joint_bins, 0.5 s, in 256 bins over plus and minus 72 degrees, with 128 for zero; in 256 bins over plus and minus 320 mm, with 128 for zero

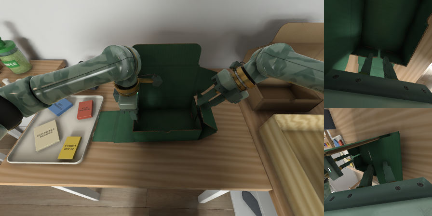R joints 86 54 -83 105 128 -70 60, 488 -144 114, -1 63 -78, 2 -78 -63, 28. L joints 79 27 -73 104 114 -124 27, 478 96 79, 4 0 -100, -100 -3 -4, 28. Torso joints 263. Base. Head 0 52. Camera 170 -1 491, 62 0 -78, 0 -100 0

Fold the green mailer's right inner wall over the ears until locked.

104 136 139 113 151 132 85 34 128 128 128 128 128 128 128 74 128 128 128 128 128 128
